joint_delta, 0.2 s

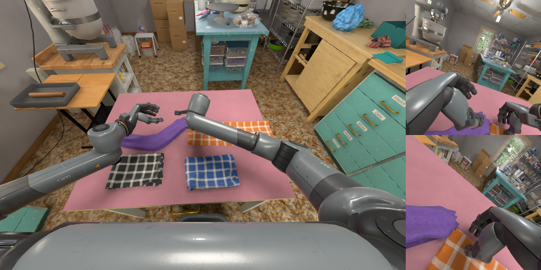R joints 47 21 -60 89 18 -79 67, 608 31 156, -2 -2 -100, 100 4 -2, 27, tips 17 25 123, 25 69 125, 6 68 124, -15 69 121. L joints -3 78 -30 126 -17 -21 150, 537 196 273, 41 -75 -52, -89 -44 -8, 45, tips 16 -16 124, 26 -77 125, 6 -78 125, -15 -78 121. Torso joints 635. Base. Head 0 54. Camera 123 0 696, 58 0 -81, 0 -100 0

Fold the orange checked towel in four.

R500493495482496513501499t500500500i500500500m500501500r500500500 Lt500499500i500500500m500500500r500500500 B500500500 E500499
